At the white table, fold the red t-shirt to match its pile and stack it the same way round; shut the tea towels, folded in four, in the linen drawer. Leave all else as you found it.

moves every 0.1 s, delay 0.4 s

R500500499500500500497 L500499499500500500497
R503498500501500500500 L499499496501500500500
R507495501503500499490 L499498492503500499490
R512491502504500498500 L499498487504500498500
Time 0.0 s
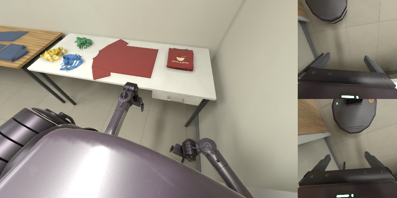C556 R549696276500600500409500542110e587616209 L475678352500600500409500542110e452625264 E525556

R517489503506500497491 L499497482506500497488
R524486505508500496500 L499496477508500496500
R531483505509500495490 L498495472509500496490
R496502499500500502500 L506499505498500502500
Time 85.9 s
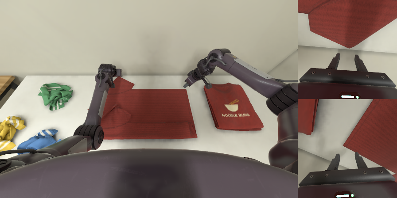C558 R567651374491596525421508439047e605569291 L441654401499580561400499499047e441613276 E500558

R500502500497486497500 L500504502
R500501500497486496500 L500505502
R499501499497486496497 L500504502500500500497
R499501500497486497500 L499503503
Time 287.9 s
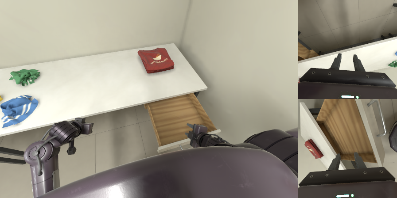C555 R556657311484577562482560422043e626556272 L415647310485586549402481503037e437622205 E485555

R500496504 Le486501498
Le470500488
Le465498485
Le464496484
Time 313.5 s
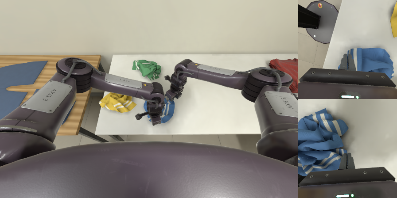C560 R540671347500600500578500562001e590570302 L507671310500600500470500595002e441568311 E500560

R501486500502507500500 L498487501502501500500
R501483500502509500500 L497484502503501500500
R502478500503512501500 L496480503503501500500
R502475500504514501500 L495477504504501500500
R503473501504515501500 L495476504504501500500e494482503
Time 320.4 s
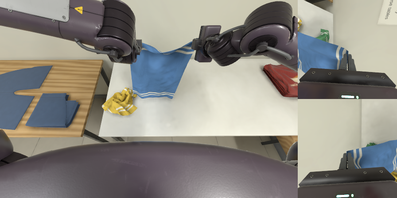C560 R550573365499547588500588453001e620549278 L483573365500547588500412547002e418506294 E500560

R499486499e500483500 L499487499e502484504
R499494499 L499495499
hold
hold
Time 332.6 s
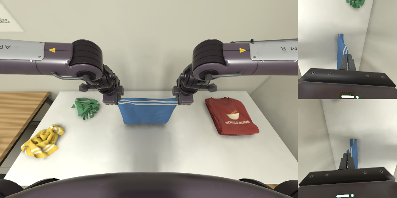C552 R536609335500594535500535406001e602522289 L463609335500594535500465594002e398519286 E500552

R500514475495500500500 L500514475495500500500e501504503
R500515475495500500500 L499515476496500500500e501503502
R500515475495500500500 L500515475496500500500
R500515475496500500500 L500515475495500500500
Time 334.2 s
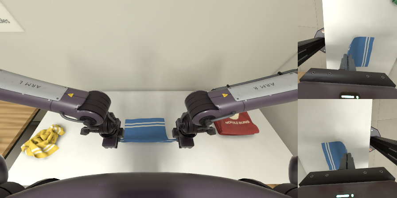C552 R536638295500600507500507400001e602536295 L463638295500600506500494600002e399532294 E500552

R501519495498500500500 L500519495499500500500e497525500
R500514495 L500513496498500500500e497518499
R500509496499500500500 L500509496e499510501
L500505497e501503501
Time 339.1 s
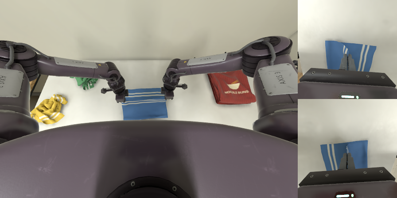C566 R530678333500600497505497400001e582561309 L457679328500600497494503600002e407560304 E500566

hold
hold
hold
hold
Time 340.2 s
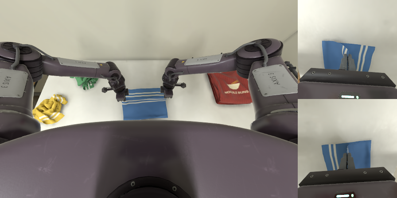C566 R530681336500600497505497400001e580563310 L457681330500600497494503600002e409561305 E500566

Re503508500 Le496508499
Re503508500 Le497508499
Re502508500 Le497507500
Re503509500 Le497509499
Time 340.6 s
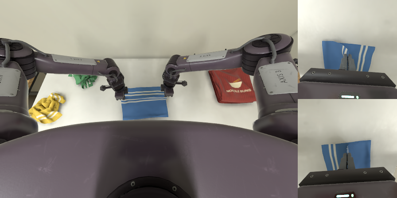C566 R530674335500600497506497400001e581558310 L457675330500600497494503600002e407557304 E500566

R501499499e502508500 Le497509499
Re501507500 Le497507500
Re502509500 Le497509499
Re503511499 Le496511499
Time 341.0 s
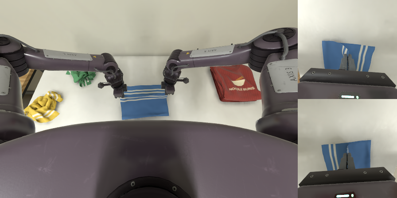C566 R530667335500600497506497400001e584554310 L457667330500600497494503600002e405553304 E500566

Re503511499 L500499499e496512498
R500500499e501509500 Le498509499
Re500507500 L501500499e499507500
hold
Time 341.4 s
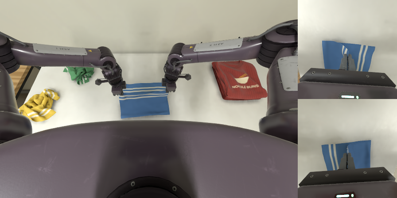C566 R530658335500600497505497400001e586549309 L457659330500600497494503600002e403548303 E500566

hold
Re499503501 L500500499e502502501
hold
hold
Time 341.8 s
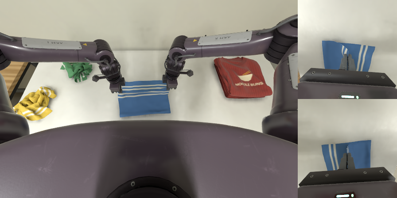C566 R530651336500600497505497400001e588545309 L457651330500600497494503600002e401545302 E500566

hold
hold
R500502501 L500502501499500500500
R500505504499500500500 L500504504
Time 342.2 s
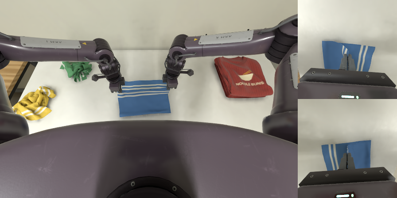C566 R530650336500600497505497400001e588545308 L457651330500600497494503600002e401545301 E500566

R500507507498500500500 L500507507498500500500
R500509509497500500500 L500509509497501500500
R500512511497500500500 L500511511497500500500
R500514513497500500500 L500513513497500500500
R499514515496500500500 L499514514496500500500
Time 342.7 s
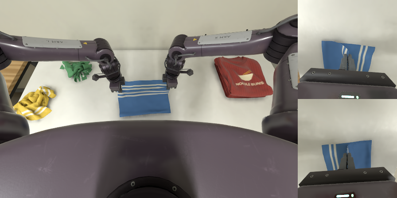C566 R530651337500600496505496400001e587546309 L457652332500600496494504600002e401545302 E500566

R499514515496500500500 L499514515496500500500
R500514515497500500500 L499514514497500500500
R500515514497500500500 L500514514497500500500
R500515514496500500500 L500514514496500500500
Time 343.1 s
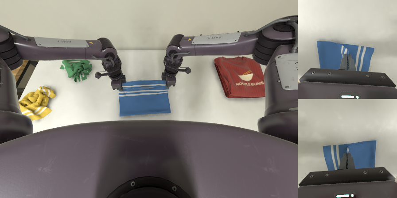C566 R529657342500600491505491401001e582549311 L457657337500600491495509599002e406548305 E500566

R500515514496500500500 L500514514496500500500
R500514515496500500500 L499514514497500500500
R500514514497500499500 L499513514497500500500
R499512511497500499500 L499511512497500500500
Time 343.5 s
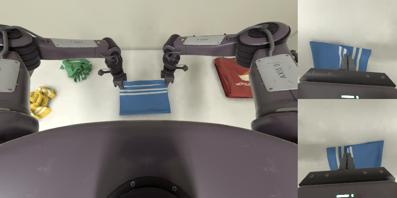C566 R529663349500599485505485401001e573555313 L456664343500599485495515599002e414553308 E500566

R500509509498500500500 L500510509497500500500
R501506506499500500500 L500507506
R501504503499500500500 L500504504499500500500
R500500500
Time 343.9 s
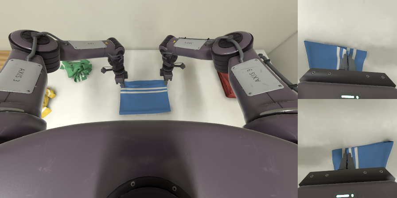C566 R529670356500598479505479402001e559562313 L456670350500598479495521598002e424559311 E500566

hold
L500499498
hold
hold
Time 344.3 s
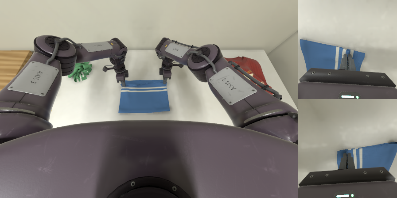C566 R529674360500597476505476403001e544570310 L456674354501597476495524597002e433563312 E500566

hold
hold
R501498496
L501498497
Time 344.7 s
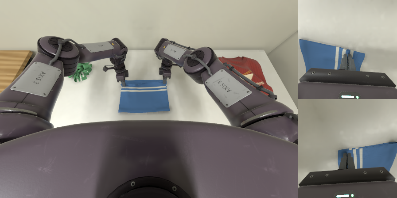C566 R528674361500597476505476403001e543571310 L456674354501597476495524597002e433563312 E500566

hold
L500498497
hold
hold
hold
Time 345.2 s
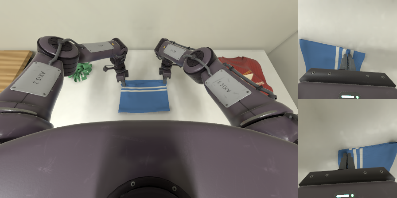C566 R528674361500597476505476403001e543571310 L456674354501597476495524597002e433563312 E500566

L500499499
R502498497501500500500 L500499500
R502499499502500500500 L500499502
R502499499503500500500 L500499504
R501499499503500500500 L500499505
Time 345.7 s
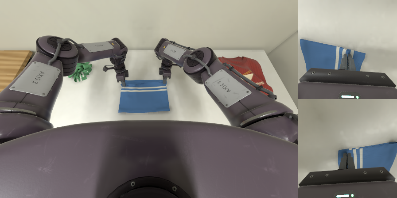C566 R528674361500597476505476403001e543571310 L456674354501597476495524597002e433563312 E500566

R502498500503500500500 L499499506
R502498500503500500500 L500499506
R502498500503500500500 L500499504
R501498499502500500500 L500499502
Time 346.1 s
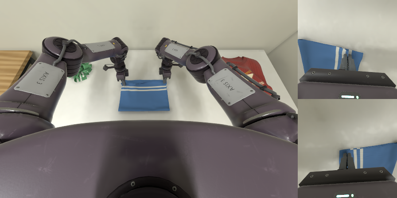C566 R528674362500598479505479402001e545570310 L456674356501597476495524597002e436564312 E500566

R501498498502500500500 L499498500
L499498498
hold
hold
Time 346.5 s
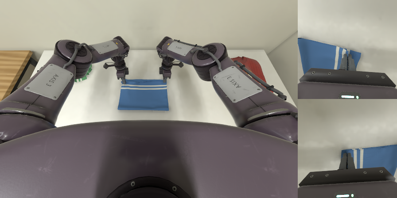C566 R529674363501599483505483402001e549568311 L456674360501597476495524597002e441566312 E500566

hold
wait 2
R502498495 L499498495
R502498494
hold
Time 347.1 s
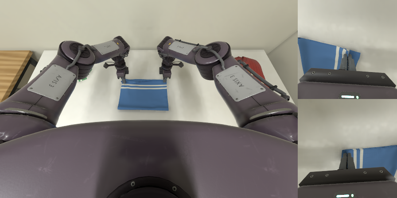C566 R529674364501599485505485401001e551567312 L456674361501597476495524597002e443567312 E500566

hold
hold
R501499498500500500510 L499499497500500500510
R501499500500500500520 L499499499500500500520
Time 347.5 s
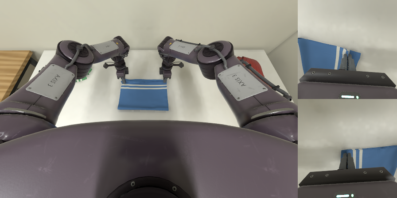C566 R529674363501599485505485401001e552567312 L456674360501597476495524597002e442567312 E500566

R501499501502500500500 L499499500502500500500
R501499502504500500524 L499499501504500501524
R501499502504500500500 L499499502504500500500
R500499502504500500500 L500499503504500500500
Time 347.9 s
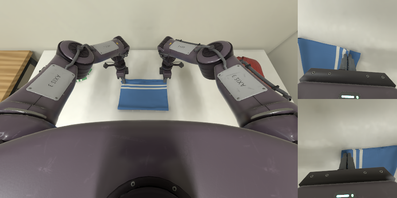C566 R529674363500599485505485401001e552567312 L455674361501597476495524597002e443567312 E500566

R501499502504500500500 L500499502504500500500
R501499502503500500500 L500499501504500500500
R500500503504500500500 L499500504505500500500
R500501505506500500500 L499500507508500500500
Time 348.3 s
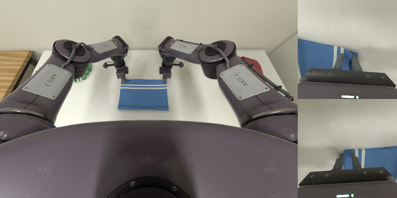C566 R529674365500599490505490401025e554567312 L455674363501598481495519598026e440566312 E500566

R501500506506500500500 L499500509509500500500
R500499507506500501500 L499499510509500500500
R500499507507500500500 L500498510509500500500
R500499507507500500500 L500498510509500500500
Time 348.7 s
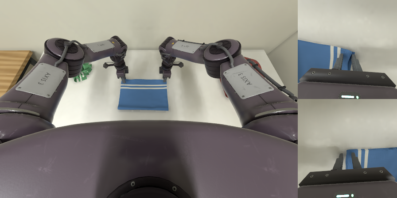C566 R529675368501600496505496400025e556566312 L455675365500599488495512599026e436565312 E500566

R500498507506500500500 L499499510510500500500
R500497507506500500500 L499498509509500500500
R499494504505500500500 L500495506506500500500
R501489501504500500500 L500491502504500500500
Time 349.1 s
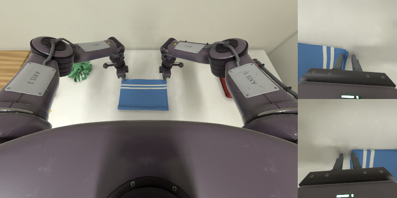C566 R528675372500600506506506400025e560565313 L455675370500600502495498600026e430563312 E500566

R503483499503500500500 L500486500503500500500
R505479495503500500503 L498482499503500500503
R511479485503500500500 L494480494503500500500e486485498
R516481476501500500505e533482494 L488479490502500500504
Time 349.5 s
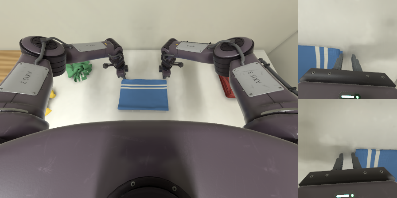C566 R528673375500599513505513401025e563564313 L455673374500599513495487599026e425562311 E500566

R518482473e530482493 L486480486
R518484472 L484483484500500500507
R518485471 L483485483
R518485472500500500505 L483484484
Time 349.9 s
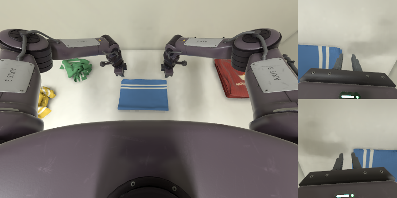C566 R532665371501598518505518402030e573558312 L453666373500598517495483598026e418556310 E500566

R518485472 L484484484
R518485472 L484484483500500500504
R518485471 L483484483
R518486472499500500503 L484484484
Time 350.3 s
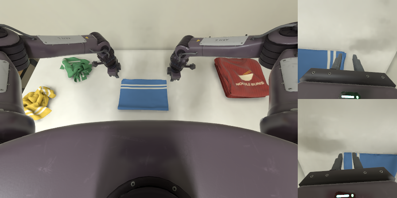C566 R540658359501598518505518402035e588551308 L445659367500598518495482598033e408550306 E500566

R516488476 L486486486
R513489480500500500500e514492488 L488489488499500500503
R510492485 L491492491
R506494490 L494494494
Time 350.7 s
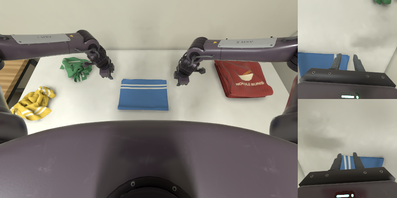C566 R547651347500598518505518402039e601546301 L438652360500598518495482598037e398545299 E500566

R503497494 L497497497
hold
hold
R500500499
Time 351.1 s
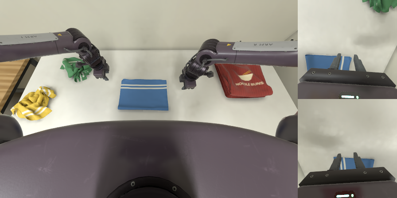C566 R553648340500598518505518402038e608543295 L433648356500599517495483598040e392543294 E500566

L500499498
R500500499
R500500501
hold
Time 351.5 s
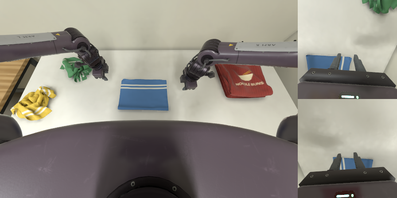C566 R553647339500598518505518402038e609543294 L433647356500599517495483598040e391543293 E500566

hold
hold
hold
R497500500500498500500 L503499496500502500500
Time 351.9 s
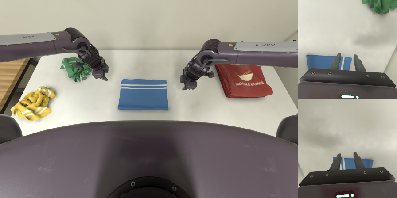C566 R553648339500598518505518402038e609543294 L433647356500599517495483598040e391543293 E500566

R494500503500495499500 L506500492500505501500
R491501505500492499500 L509501488500508501500
R488502507500490499500 L511502484499511501500
R484502509499487498500 L515502480498514502500
R481502511499485497500 L518502477498516502500
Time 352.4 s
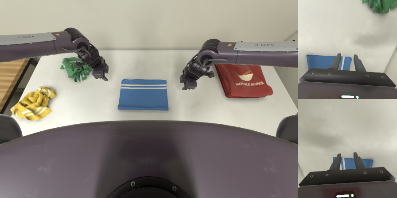C566 R552648339500598517507517402038e609543294 L433647355500599517496483598040e391543293 E500566

R481503511500484497500 L518503477499517502500e507495506
R481503511500484498500e476499516 L518503476499517502500e508497507
R481502511499484498500 L519502476498517502500e505506505
R481502512500484497500 L520503475498517502500e504511505
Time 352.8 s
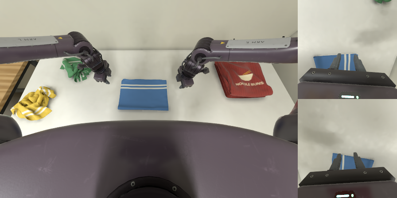C566 R547649343500599517522516404038e604543299 L438648349501599515513485598040e391542293 E500566

R481503511500484497500 L519503476498517503500
R480502511500484498500 L519503476498517502500
R481503510499485498500 L519504477498517502500
R481503511499485498500 L520503478499517502500
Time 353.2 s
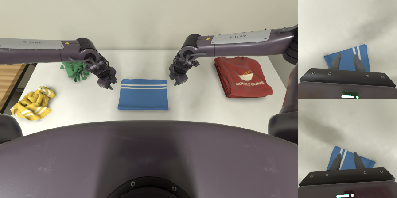C566 R538649349500599515546514412038e594542305 L447649339501599513538488592040e392541295 E500566

R480504510500484498500 L521504481499517502500
R478504508500484498500 L522504485498517501500
R476504506500484498500 L524505489498517501500
R475505504499484498500 L525506492498517501500e525502516
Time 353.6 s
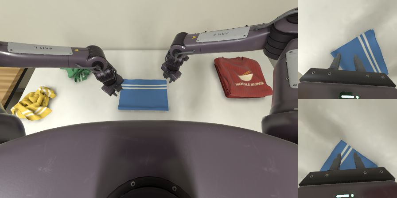C566 R530652354500599514566511426038e583543310 L455652329501600510561492579040e396544298 E500566

R475506503499484498500 L525506493498517501500e524501514
R475506503500484498500e469505504 L525505494499517500500e525501513
R474506503500484498500e468504502 L525505494499517500500e524502513
R474506502500484498500e468507502 L525506493498517501500
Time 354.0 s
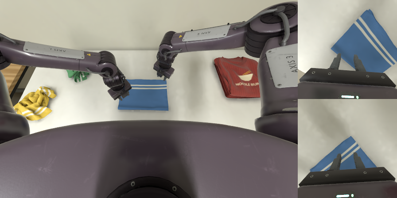C566 R520654358500599514583508444038e572544314 L465654322501600507580495560040e403545303 E500566

R474507502499484498500e467509499 L525506493498517501500
R475506503499484498500 L525505494498517500500
R477507503500484498500 L523507494498517501500
R480509502500485499500e476518496 L521509494499516501500
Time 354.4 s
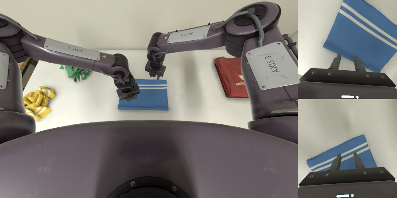C566 R508657360500599512594504466038e559546315 L476656320501600504593497537040e414545309 E500566

R485514501500490499500e480525495 L516513494499511500500
R491517500500496500500e484524495 L512516496500506500500
R495515499500498500500e490521495 L506516497
R499510500e494516496 L502512500
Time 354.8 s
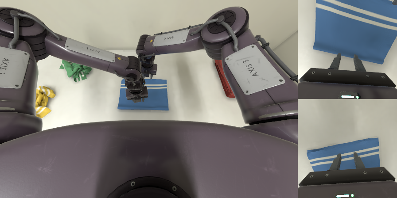C566 R497659362501599511600501490038e546548314 L486658317500600501599499512040e426546313 E500566

R501506498 L500507499
hold
R501499499 L500499499
hold
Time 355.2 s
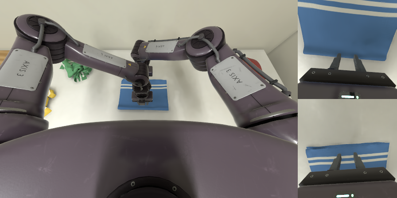C566 R492667362500599510600500501038e540558312 L491666316500600500600500500040e433551314 E500566

hold
hold
L501499500
L501500502
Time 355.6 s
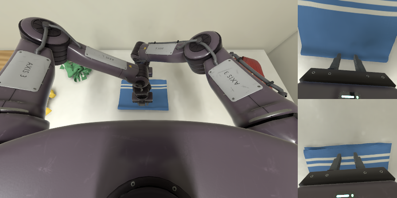C566 R492668362500599511600500501038e540560312 L491668316500600500600500500040e433552314 E500566

R502498498 L501500502
hold
R501499499
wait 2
R501500498 L501500499
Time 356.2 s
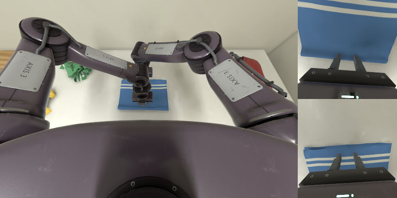C566 R492668362500599511600500501038e540560312 L492668317500600500600500500040e433553314 E500566

R501502498500500500503 L501502499
R501504499 L500505499
R501506499 L500507499
R501508498 L500509499
